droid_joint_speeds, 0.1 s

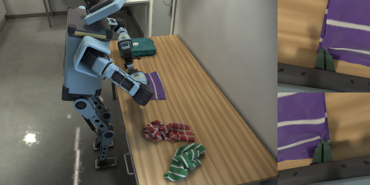R joints 73 39 -102 125 40 -80 99, 310 -143 796, 18 -1 -98, -8 -100 -1, 3. L joints 80 40 -109 124 -138 74 -90, 323 152 795, 18 -1 -98, -8 -100 -1, 2. Torso joints 486. Base. Camera 11 -1373 1893, 18 75 -64, 97 -23 0

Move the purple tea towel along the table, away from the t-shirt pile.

[-0.04, -0.01, -0.02, 0.07, -0.06, -0.05, 0.07, 0.95, -0.04, 0.02, -0.02, 0.08, -0.07, 0.04, 0.07, 1.00, 0.001, 0.000, 0.000, 0.00]
